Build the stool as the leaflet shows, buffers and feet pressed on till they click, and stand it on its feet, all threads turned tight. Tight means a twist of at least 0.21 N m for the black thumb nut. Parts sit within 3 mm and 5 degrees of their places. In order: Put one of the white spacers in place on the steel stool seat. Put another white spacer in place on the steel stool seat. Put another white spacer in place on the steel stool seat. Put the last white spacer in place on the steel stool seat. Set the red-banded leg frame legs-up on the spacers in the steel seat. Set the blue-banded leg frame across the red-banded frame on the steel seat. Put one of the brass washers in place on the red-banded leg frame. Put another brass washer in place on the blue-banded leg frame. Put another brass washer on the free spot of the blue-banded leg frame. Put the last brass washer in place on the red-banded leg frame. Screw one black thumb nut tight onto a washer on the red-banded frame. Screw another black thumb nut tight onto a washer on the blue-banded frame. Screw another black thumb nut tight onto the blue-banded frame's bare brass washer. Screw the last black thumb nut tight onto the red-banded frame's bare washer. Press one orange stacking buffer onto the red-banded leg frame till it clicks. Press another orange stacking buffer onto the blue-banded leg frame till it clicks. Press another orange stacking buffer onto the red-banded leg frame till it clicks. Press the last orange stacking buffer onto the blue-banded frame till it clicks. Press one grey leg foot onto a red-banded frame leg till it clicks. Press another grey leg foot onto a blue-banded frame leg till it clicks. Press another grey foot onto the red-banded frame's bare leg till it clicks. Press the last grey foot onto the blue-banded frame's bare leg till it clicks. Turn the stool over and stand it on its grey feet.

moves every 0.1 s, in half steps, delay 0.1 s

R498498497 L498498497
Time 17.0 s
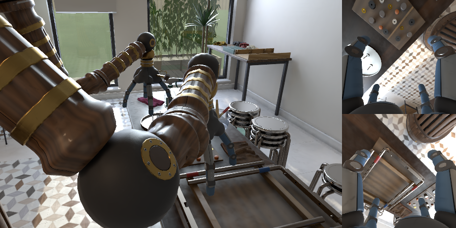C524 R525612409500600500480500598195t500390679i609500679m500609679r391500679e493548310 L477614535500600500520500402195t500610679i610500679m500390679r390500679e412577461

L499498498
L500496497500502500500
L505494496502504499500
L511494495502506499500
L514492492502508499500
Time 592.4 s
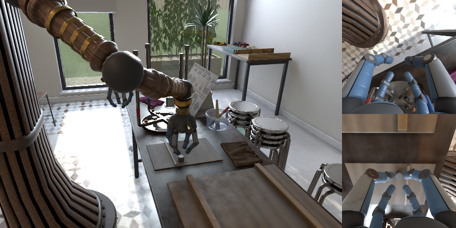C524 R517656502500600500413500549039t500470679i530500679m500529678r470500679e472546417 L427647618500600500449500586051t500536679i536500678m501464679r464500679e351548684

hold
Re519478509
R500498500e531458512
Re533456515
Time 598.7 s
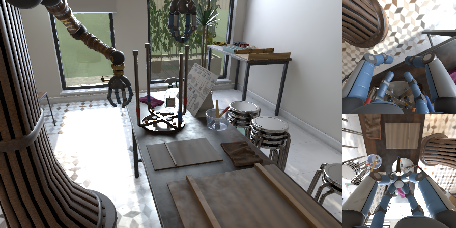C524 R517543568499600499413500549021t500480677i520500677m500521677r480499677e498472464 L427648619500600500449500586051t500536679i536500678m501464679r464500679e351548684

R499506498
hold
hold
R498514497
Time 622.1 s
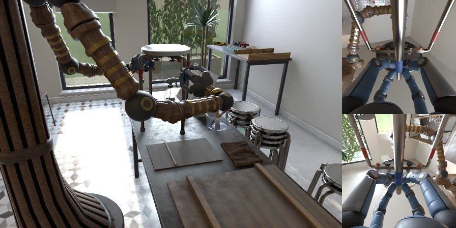C524 R523585570441473576455432442022t500477676i519504675m503518675r481496675e477587460 L472585638556464425572566522019t500521678i519498677m503481677r481504677e351591627

Rt500499500i501500500m500501500r499500500 Lt500501500i501500500m500499500r499500500
Rt500499500i501499500m499502500r498500500 Lt500501499i501500500m499498500r498499500
R497498500t500499499i501499500m499503500r497501500 Lt500501499i501501499m498498500r498498500
Rt500498499i502499500m499503500r497501500 Lt500502499i502501499m498497500r497498500
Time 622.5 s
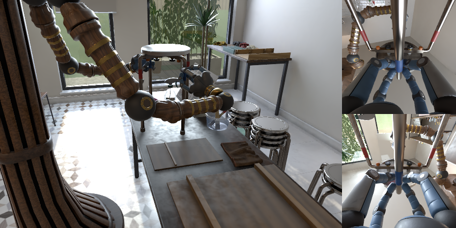C524 R523585570441473577455432442026t500474677i521505675m504520675r480496675e477587460 L471585638556464425572566522024t500524678i522497677m505480678r479506677e351591627

Rt500491500i511498501m498512502r488502502 Lt500507500i508502501m497490501r491497501
Rt500483502i521496503m497519503r482503503 Lt500515500i517502501m496482500r483496501
Rt500487502i519496503 Lt500516501i518502502m497481501r481496502
Rt500494501i511498502m498511502r490502502 Lt500510501i512501501m498488501r487498501
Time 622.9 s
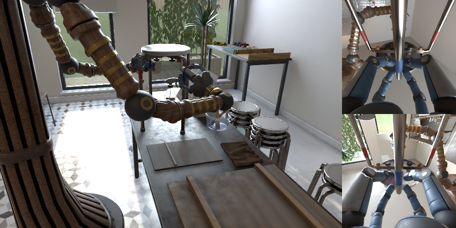C524 R522585570442473577455432442047t500464677i531502677m502530677r469498677e477587460 L472585638556464425572566522041t500532678i530499678m502470678r471502678e351591627

Ri503499501 Lr494499501
Lr499500500
L497498500
R498500497499502498500r499500500 L497500500501500502500
R499500496 L496500501
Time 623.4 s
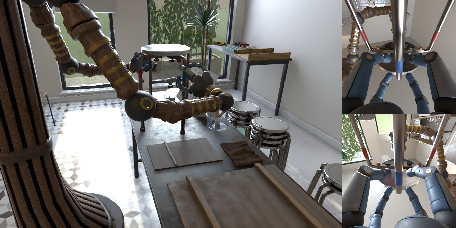C524 R522585570442473577455432442063t500458678i542500679m500541679r459500679e476587460 L472585638556465425572566522063t500542679i541500679m500459679r458500679e351591627

R499500496 L496500498503500500500
R501502494 L492504503
R508504484 L484508516
R517506473 L475512530
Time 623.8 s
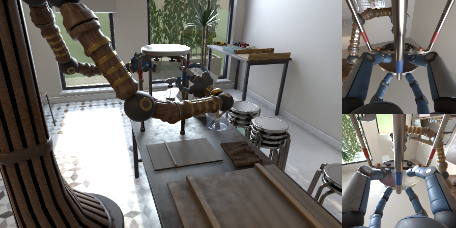C524 R523586569442474577454432443063t500458678i542500679m500541679r459500679e477587459 L470586639556466425571566523063t500542679i541500679m500459679r458500679e351590628

R522508465 L467512536
R518506460 L460510536e492488520
R509498454 L448500530e481492514
R497492451 L439492524e472500503
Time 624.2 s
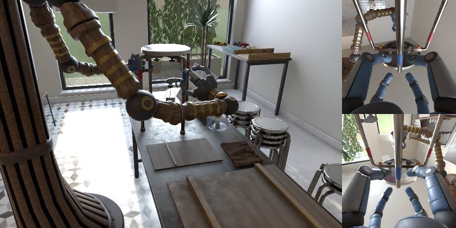C524 R528588562442474577454432443063t500458678i542500679m500541679r459500679e478586458 L464589646556466425571566523063t500542679i541500679m500459679r458500679e349589630

R484484450e480508472 L436486517e471504494
R476480456e476510473 L439486514e473504493
R478484466 L451488511e479502495
R486490478 L467490506e489500498
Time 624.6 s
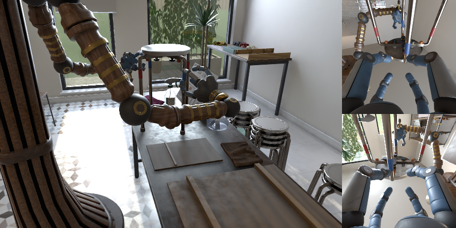C524 R525585552443474578454432443063t500458678i542500679m500541679r459500679e472588452 L451587651557466425571567524063t500542679i541500679m500459679r458500679e342591628

R495494489 L485496503e498496504
hold
L499498498
hold
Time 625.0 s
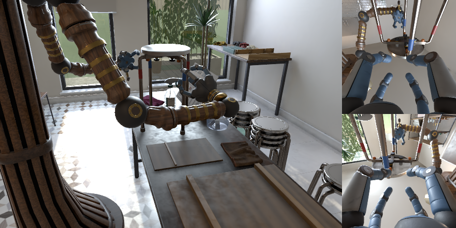C524 R524584549442474577454432443063t500458678i542500679m500541679r459500679e470589450 L447586652556466425571567523063t500542679i541500679m500459679r458500679e340591627

R496498498500500500500
hold
hold
hold
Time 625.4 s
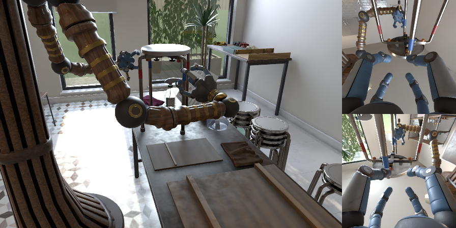C524 R524584549442474577454432443063t500458678i542500679m500541679r459500679e470589450 L447586652556466425571566523063t500542679i541500679m500459679r458500679e340591627

hold
hold
hold
hold
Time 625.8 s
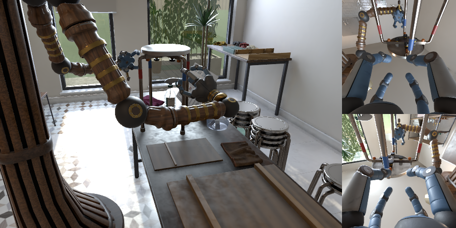C524 R524584549442474577454432443063t500458678i542500679m500541679r459500679e470589450 L447586652556466425571566523063t500542679i541500679m500459679r458500679e340591627

hold
hold
hold
hold
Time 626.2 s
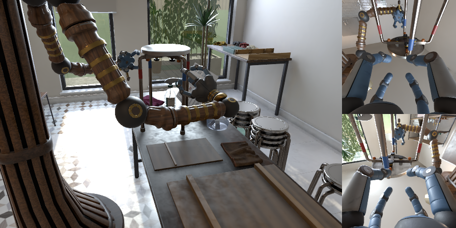C524 R524584549442474577454432443063t500458678i542500679m500541679r459500679e470589450 L447586652556466425571566523063t500542679i541500679m500459679r458500679e340591627

done
